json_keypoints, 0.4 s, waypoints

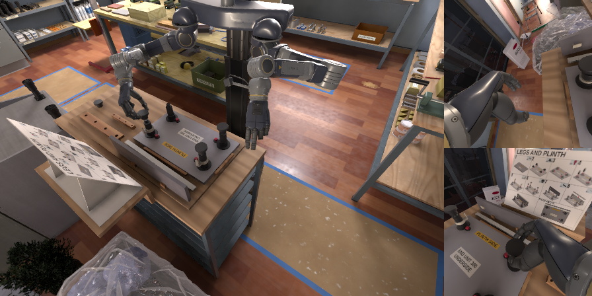R 525 -177 1019, -7 57 -82, 99 12 0, 41, tips 15 17 124, 24 74 125, 6 74 125, -10 43 56, -22 42 51. L 497 328 1059, 0 0 -100, -93 -36 0, 59, tips 15 -10 124, 24 -83 126, 6 -84 125, -10 -41 66, -21 -39 59. Base. Camera 1001 509 1605, -57 -34 -75, -48 88 -4
{"right": {"points": [533.7, -245.1, 1117.4, 494.9, -180.6, 1019.0, 555.9, -173.2, 1019.0], "thumb": [14.7, 17.2, 124.2], "index": [23.8, 73.7, 125.4], "middle": [5.7, 73.6, 124.9], "ring": [-9.9, 42.5, 55.7], "little": [-21.8, 41.8, 50.7]}, "left": {"points": [497.0, 327.9, 1179.3, 460.1, 314.1, 1059.3, 533.3, 342.7, 1059.2], "thumb": [15.2, -10.1, 124.3], "index": [23.8, -83.2, 125.6], "middle": [5.8, -84.2, 125.3], "ring": [-9.6, -40.7, 66.1], "little": [-20.8, -39.5, 59.5]}, "base": [0.0, 0.0, 0.000]}

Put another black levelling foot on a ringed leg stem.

{"right": {"points": [534.2, -244.0, 1113.0, 502.5, -178.7, 1014.6, 548.7, -173.0, 1014.5], "thumb": [16.0, 32.2, 121.4], "index": [22.8, 64.3, 123.7], "middle": [6.5, 67.5, 122.9], "ring": [-10.0, 42.8, 55.7], "little": [-20.9, 41.0, 51.1]}, "left": {"points": [497.0, 328.0, 1179.3, 459.8, 314.1, 1059.3, 533.5, 342.7, 1059.2], "thumb": [15.3, -9.8, 124.3], "index": [23.8, -82.8, 125.6], "middle": [5.9, -84.4, 125.3], "ring": [-9.8, -40.2, 66.3], "little": [-20.6, -38.8, 59.2]}, "base": [0.1, 0.0, 0.000]}
